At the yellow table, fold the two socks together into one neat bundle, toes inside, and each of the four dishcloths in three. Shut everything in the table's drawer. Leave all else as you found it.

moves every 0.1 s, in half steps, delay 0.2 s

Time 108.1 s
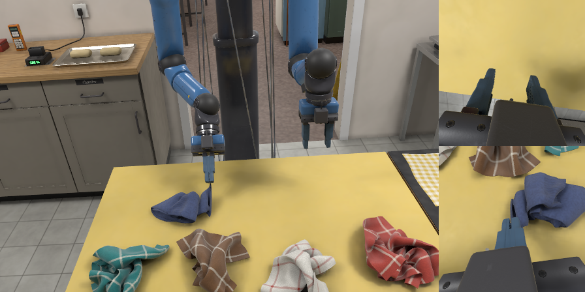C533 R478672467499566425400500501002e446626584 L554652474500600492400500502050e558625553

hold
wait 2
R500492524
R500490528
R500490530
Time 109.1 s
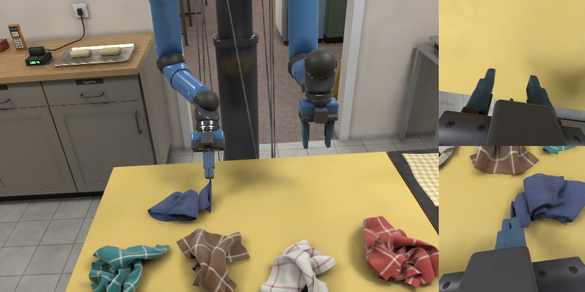C533 R478670469499566425400500501002e445625586 L554652474500600492400500502050e558625553

hold
R500496520
R500494524
R500494530
R500494532
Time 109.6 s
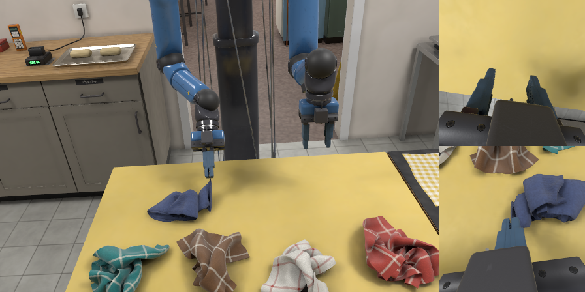C533 R478671470499566425400500501002e444625587 L554652474500600492400500502050e558625553

R498494532
hold
R500496520
R500496518
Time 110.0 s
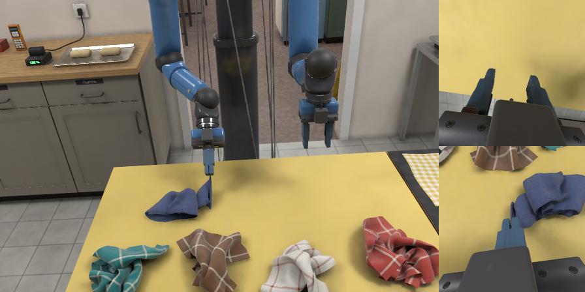C533 R478670473499566425400500501002e443625589 L554652474500600492400500502050e558625553

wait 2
R500494524
R500494530
R500496534
R498496532
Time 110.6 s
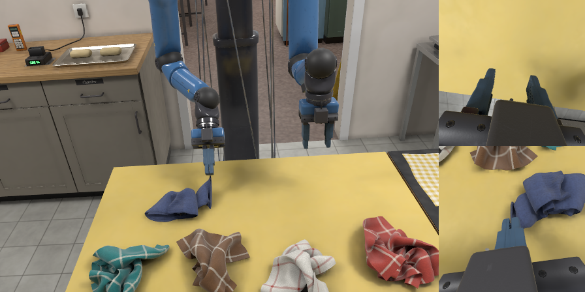C533 R478670474499566425400500501002e443625589 L554652474500600492400500502050e558625553

R498494526
hold
hold
R500496524
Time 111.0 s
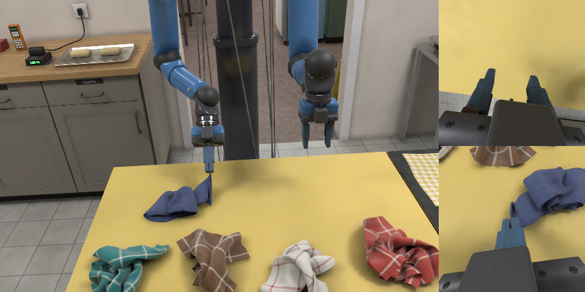C533 R478670476499566425400500501002e441624591 L554652474500600492400500502050e558625553

R500496530
R500494534
R500494532
R498494526
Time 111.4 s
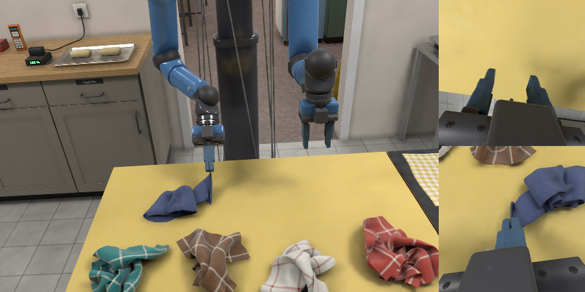C533 R478670478499566425400500501002e440624592 L554652474500600492400500502050e558625553

hold
R500496518
hold
R500494518
